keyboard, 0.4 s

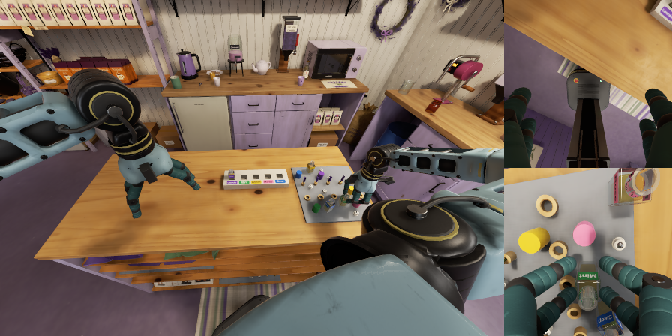R 399 565 375, -1 100 0, -10 0 -100, 22, tips 19 -19 131, 19 19 131, -19 20 131, -19 -20 131. L -200 325 226, 0 100 0, 84 0 54, 112, tips 19 66 131, 19 -66 131, -19 -66 131, -19 66 131. Head -33 47. Camera 638, 0 73 69, 100 0 0

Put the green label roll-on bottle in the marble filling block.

R> f1 w1 x15 thumb 0 7 0 index 0 -6 0 middle 0 5 0 ring 0 -5 0 L> w1
